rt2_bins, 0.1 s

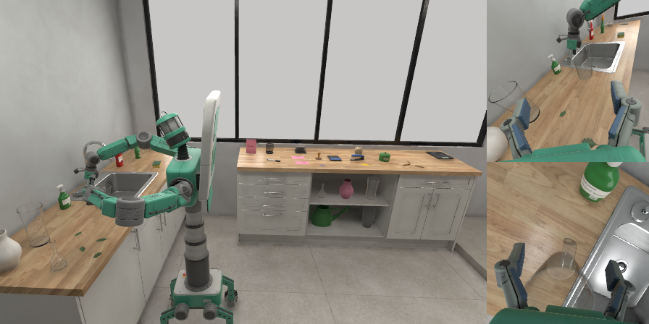R 708 -126 1051, 28 7 -96, 20 -98 -1, 116. L 492 232 1208, 53 -79 -31, -83 -55 -4, 116. Base. Camera -283 1553 1874, -1 -94 -35, -100 1 1

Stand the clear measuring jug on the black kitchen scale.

0 128 128 128 128 128 128 88 128 128 128 128 128 128 0 128 128 128
